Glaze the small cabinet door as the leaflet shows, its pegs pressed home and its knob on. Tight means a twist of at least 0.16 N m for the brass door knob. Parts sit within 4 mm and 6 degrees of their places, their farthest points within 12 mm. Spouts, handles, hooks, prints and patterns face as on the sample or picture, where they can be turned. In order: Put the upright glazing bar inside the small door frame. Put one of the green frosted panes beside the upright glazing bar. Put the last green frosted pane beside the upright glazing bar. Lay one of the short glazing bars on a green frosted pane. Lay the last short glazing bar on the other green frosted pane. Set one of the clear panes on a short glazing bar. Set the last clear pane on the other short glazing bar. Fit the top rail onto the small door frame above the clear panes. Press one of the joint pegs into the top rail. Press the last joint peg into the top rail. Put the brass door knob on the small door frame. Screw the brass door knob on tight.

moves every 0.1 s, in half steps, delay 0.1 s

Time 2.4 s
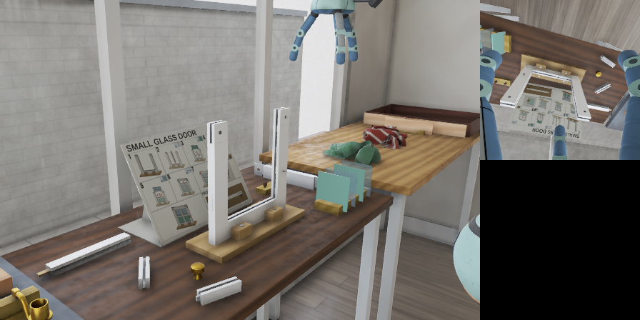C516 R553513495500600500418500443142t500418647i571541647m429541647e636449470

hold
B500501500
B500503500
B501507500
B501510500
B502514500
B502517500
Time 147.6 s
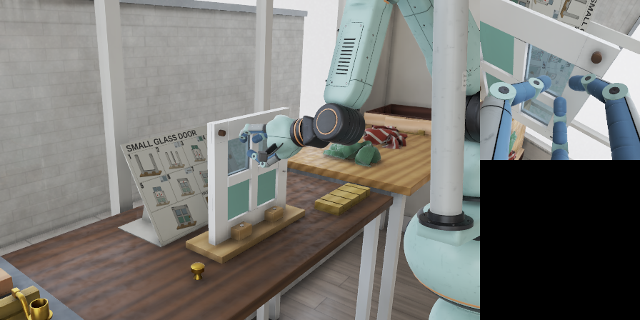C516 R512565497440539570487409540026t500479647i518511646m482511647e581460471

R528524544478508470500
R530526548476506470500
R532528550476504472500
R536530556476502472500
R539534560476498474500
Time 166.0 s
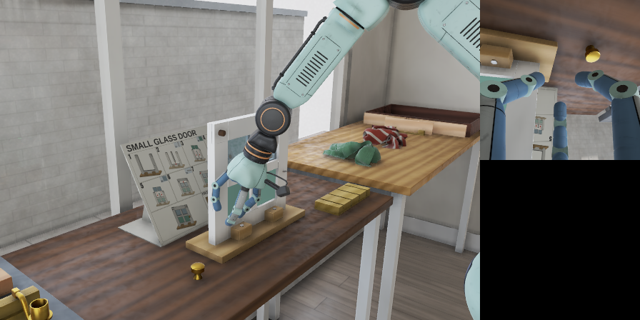C516 R497601477466593512421479442043t500470646i526515647m474515647e575478453

R448534464494480472500
R452534468494480472500
R456538472494480472500
R460544478494480474500
R474548486498486482500
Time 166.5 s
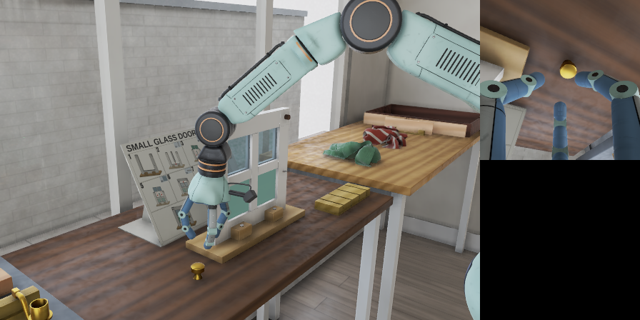C516 R484611467493600502431496428044t500470646i526515647m474515647e559500450

R490550496
R498534500
hold
hold
R500500500
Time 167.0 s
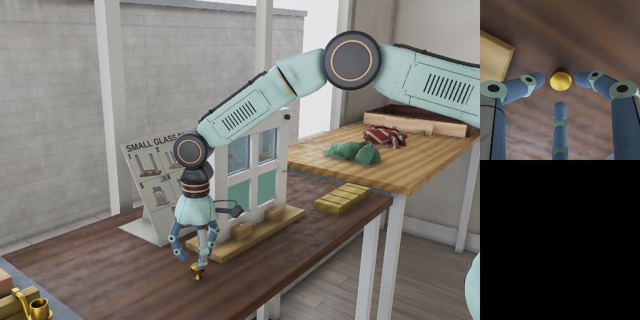C516 R481621465501600500436501424044t500470646i526515647m474515647e553513449

hold
R500504502
R500514500
R500524500498500500500
R500528500
R500524500
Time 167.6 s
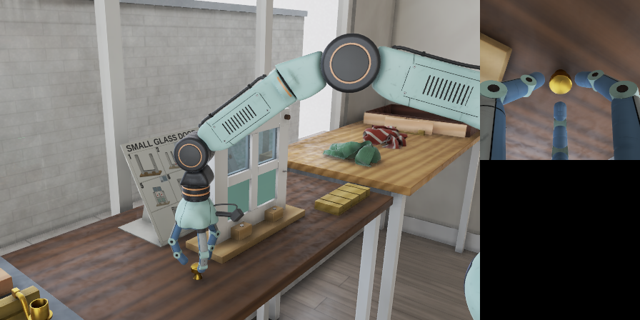C516 R481624465501600500436500424044t500470646i526515647m474515647e553515450

hold
hold
R500500500
hold
Rt500504500i495498500m505497500
hold
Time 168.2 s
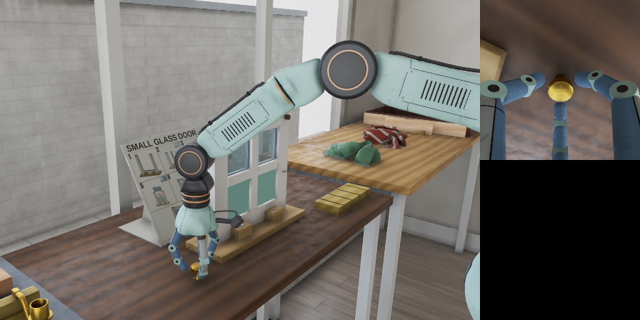C516 R481627465501600500436500424043t500470646i526515647m474515647e552517450

Rt500504500i495497500m505497500
Rt500504501i495497500m505497500
Rt500504500i495497500m505497500
Rt500505500i495497500m505497500
Rt500506500i499500500m501500500
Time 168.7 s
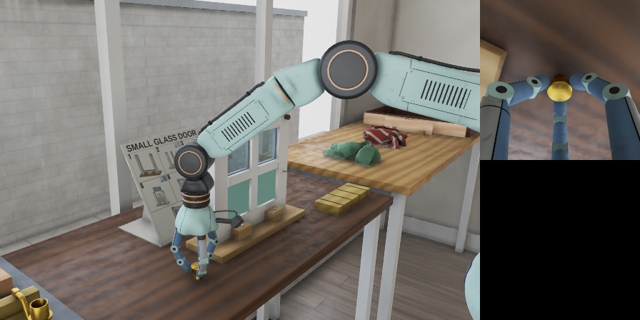C516 R481627465501600500436500424028t500477647i519511647m481511647e552517450

Rt500505498i492496496m508496496
Rt500513494i482490490m518490490
Rt500519489i473484482m527484482
Rt500520489i473484482m527484482
hold
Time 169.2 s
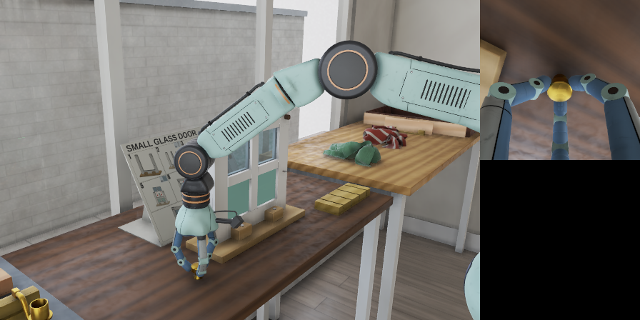C516 R481627465501600500436500424024t500480646i517510646m483510646e552517450

hold
R500480500
R502460502502498502500
R512456512504492506500
R524460524506484512500
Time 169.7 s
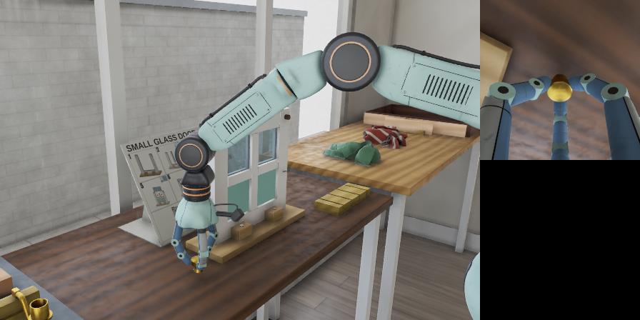C516 R481622466499600501437500423024t500480646i517510646m483510646e553514450

R538468536508478518500
R548474544510474520500
R552480548510474520500
R552482550510472522500
R554484552512474522500
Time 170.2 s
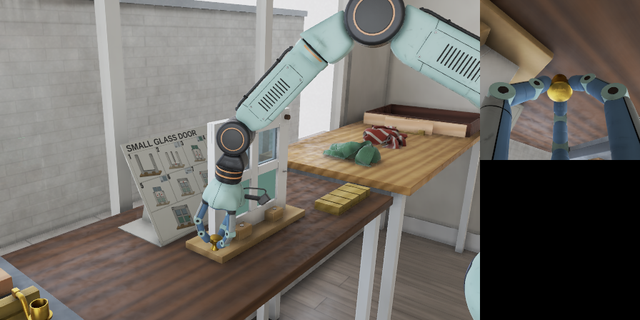C516 R492614477480598507456497410024t500480646i518510646m483510646e564494455

R556484554516476520500
R554484554520476518500
R554486554522478518500
R552486552524480518500
R552486550526482516500
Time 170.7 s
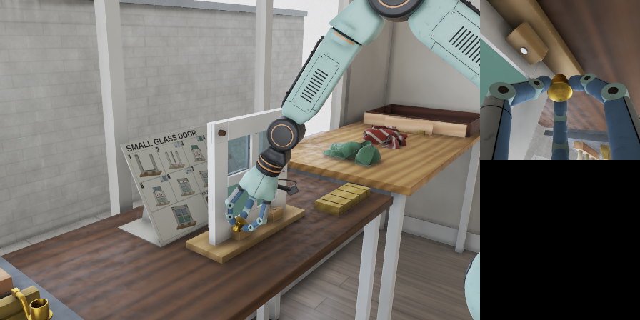C516 R508610493458589517479509403024t500480646i518510646m483510646e578481463

R550488550530484514500
R550490552532486514500
R550492548532490512500
R548492544534492510500
R546492542534492510500
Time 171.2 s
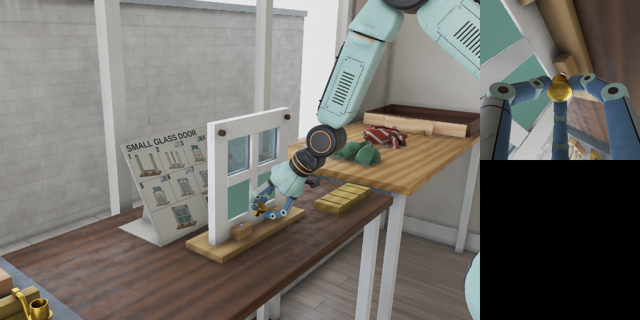C516 R520607506445577534488533406024t500480646i518510646m484510646e583478467

R544492540534492508500i473486483
R542490538536492508500
R540490538536494508500
R540492536536494508500
R538492536536494508500
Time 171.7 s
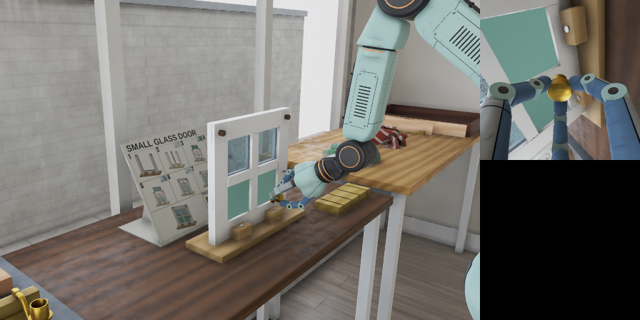C516 R532603517437558552491561421024t500480646i517510646m483510646e585481474

R538492536534494508500
R538492538534494508500
R538494538534492508500
R536494536536492510500
R536494534536494510500
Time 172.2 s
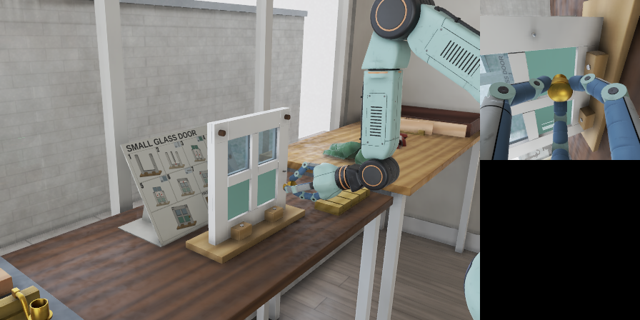C516 R542601527429534562491583444024t500480646i517510646m483510646e587491486

R534494534536494510500
R530494532534494510500
R526496530534496510500
R512498530528496508500
R496498530522496506500
